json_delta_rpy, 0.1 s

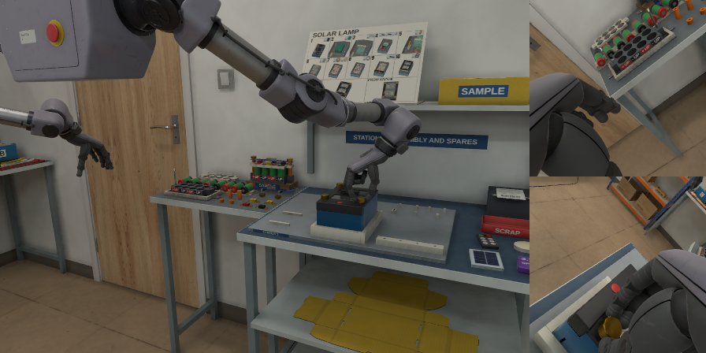R 463 -490 130, 2 0 -100, -29 96 0, 19, tips 15 31 124, 22 65 126, 5 63 125, -11 40 66, -27 38 59. L 276 361 179, 0 0 -100, -100 0 0, 96, tips 15 12 123, 26 -105 124, 5 -106 125, -16 -106 122, -40 -102 103. Base. Camera -596 -771 451, 85 47 -23, 48 -88 -3

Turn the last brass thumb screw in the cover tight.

{"right": {"position": {"x": 0.4, "y": -0.9, "z": -1.5}, "rotation": {"roll": -0.1, "pitch": -0.2, "yaw": -8.0}, "grip": 0.17, "thumb": {"thumb_x": 0.0, "thumb_y": 1.0, "thumb_z": 0.0}, "middle": {"middle_x": 0.0, "middle_y": -1.3, "middle_z": -0.1}}}
